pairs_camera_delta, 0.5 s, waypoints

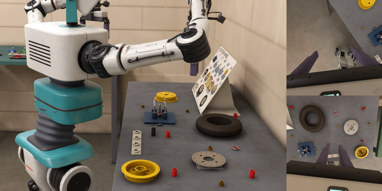R 190 -91 1417, -2 95 30, -25 29 -92, 34. L -242 -254 1902, -2 95 30, 86 17 -48, 128. Base. Camera 1486, 2 -95 -30

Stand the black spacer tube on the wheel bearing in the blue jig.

R: position x=+0 y=+0 z=+0 rotation rx=+0.0 ry=+0.5 rz=+0.1 | L: position x=+1 y=+0 z=+0 rotation rx=+0.1 ry=+0.0 rz=-0.1 | base forward=+2 left=+0 turn_left=-17.1
